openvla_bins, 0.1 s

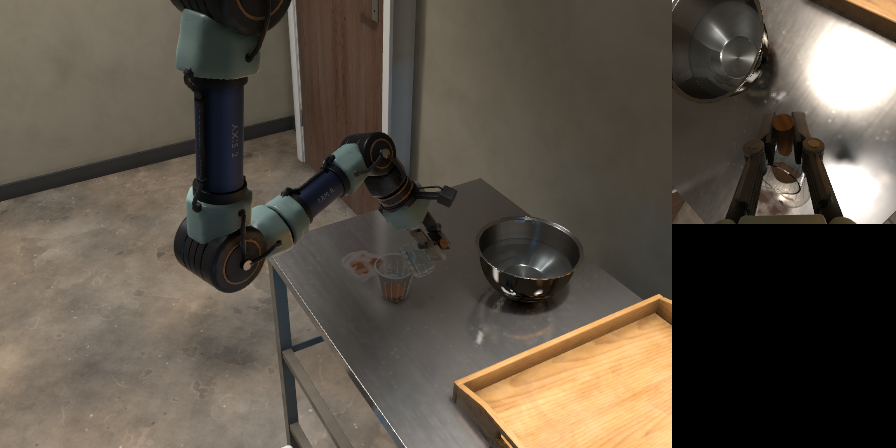R 183 43 1217, 57 67 48, -41 74 -54, 15. Base. Camera 896, -3 -82 -57

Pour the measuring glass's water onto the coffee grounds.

128 127 128 126 129 127 1 128 128 128
